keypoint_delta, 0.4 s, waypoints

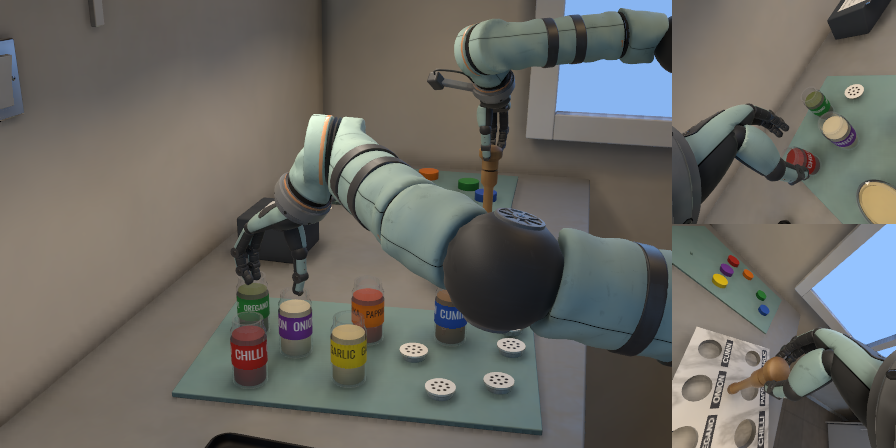R 252 334 1250, 0 100 0, 47 0 88, 31, tips 13 17 104, 20 61 105, 5 61 106. L -77 393 872, 0 100 0, 84 0 -54, 55, tips 12 -5 104, 20 -73 106, 5 -73 105. Base. Camera 530, 0 35 94, 100 1 0

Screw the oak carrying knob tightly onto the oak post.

R499500500515501489487501511t500497500i500503500m500503500 L499500500497500502505501497t500500500i500501500m500500500 B500500500
